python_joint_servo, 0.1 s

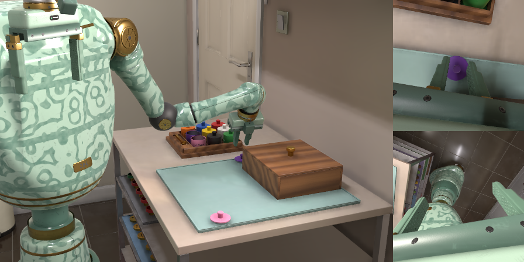R joints 129 53 -89 117 -106 133 -160, 345 -226 480, 0 0 -100, 0 -100 0, 110. L joints 6 28 43 87 48 -140 -35, 221 653 78, -32 27 -91, 65 76 0, 30. Torso joints 395. Base. Camera 1042 -780 670, -55 77 -32, 82 57 -1
right.servo_j([2.258, 0.919, -1.553, 2.037, -1.858, 2.329, -2.801])
right.gripper.move(0.110)
left.servo_j([0.111, 0.484, 0.746, 1.519, 0.834, -2.450, -0.609])
left.gripper.move(0.030)
torso.move(0.395)
base.move(0.000, 0.000, 0.000)

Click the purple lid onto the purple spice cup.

left.servo_j([0.128, 0.483, 0.735, 1.508, 0.831, -2.444, -0.604])
